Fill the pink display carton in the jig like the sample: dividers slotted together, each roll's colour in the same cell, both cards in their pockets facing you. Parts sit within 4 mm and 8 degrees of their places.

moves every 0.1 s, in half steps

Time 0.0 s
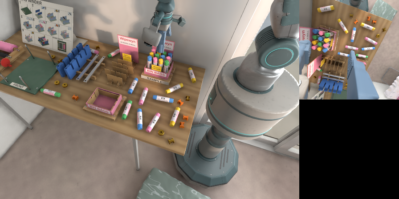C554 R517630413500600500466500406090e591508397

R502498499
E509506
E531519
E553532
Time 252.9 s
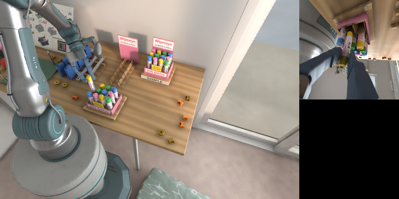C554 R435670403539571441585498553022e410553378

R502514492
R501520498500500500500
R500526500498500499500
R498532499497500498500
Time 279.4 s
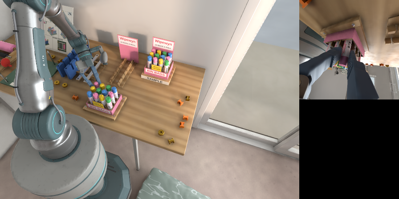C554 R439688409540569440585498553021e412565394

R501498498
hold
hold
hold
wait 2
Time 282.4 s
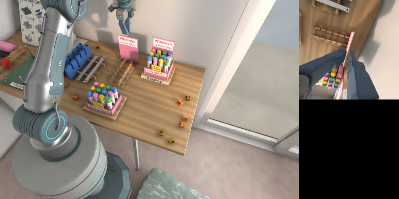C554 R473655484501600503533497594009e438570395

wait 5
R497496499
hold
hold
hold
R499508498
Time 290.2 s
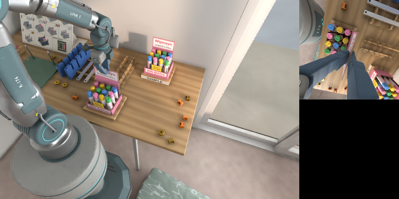C554 R453661408495600502533500594001e417541340

R492506501499500496500
R494506500499500496500
R494506500499500496500
R492506501499500496500
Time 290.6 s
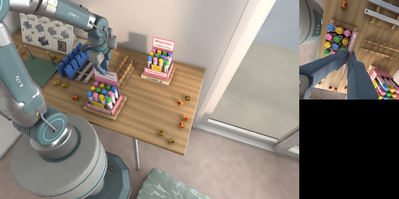C554 R451662408498600501533500594001e417541341

R492508501499500496500
R494508500
R496508499
R495508498500500500500
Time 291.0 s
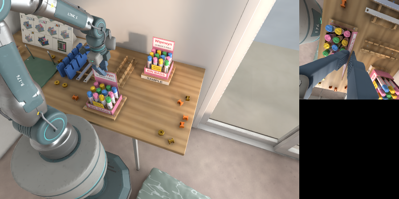C554 R450664409500600500533500594001e417542342

R497510497
R497510499
R497510499
R497510499
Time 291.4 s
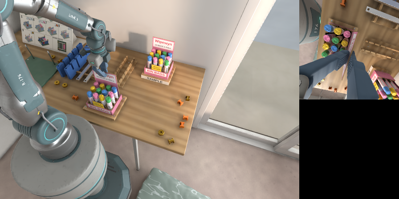C554 R450667409500600500533500594001e418542343

R497510499
R497510499
R497510499
R497508499
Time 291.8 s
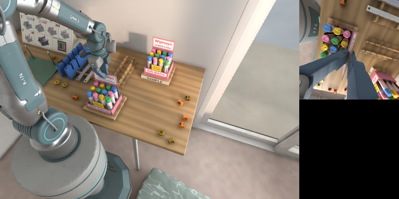C554 R450669409500600500533500594001e419542345

R497498499
hold
hold
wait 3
R499498498500500500510
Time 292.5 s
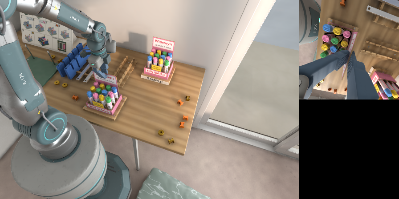C554 R450669409500600500533500594001e419542345

R497498499500500500503
hold
hold
hold
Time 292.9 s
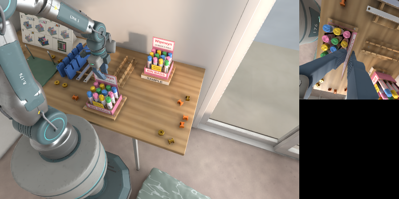C554 R450669409500600500533500594008e419542345

hold
hold
R499490498500500500540
R500478500500500500540
R500456500500500500540
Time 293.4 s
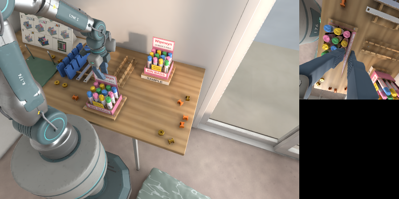C554 R450666409500600500533500594024e418542343

R500436500500500500540
R500422500502500499523
R500420500
R499436498
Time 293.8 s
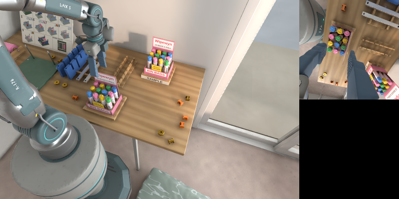C554 R450650409500600501533499594060e414541335

R499458498
R499480498
R500492500
hold
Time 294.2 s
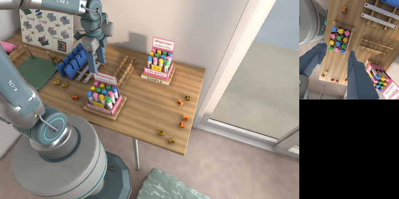C554 R450647409500600500533500594060e413541332

R499498498
hold
hold
hold
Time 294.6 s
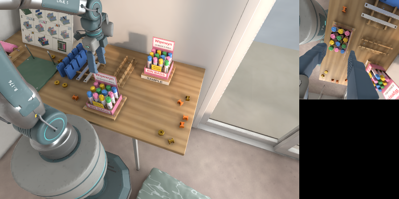C554 R450647409500600500533500594060e413541332

hold
hold
hold
hold
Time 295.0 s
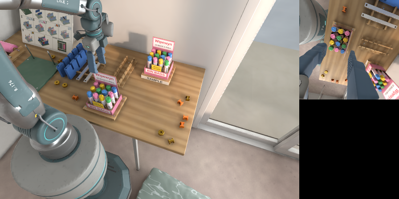C554 R450647409500600500533500594060e413541332

done
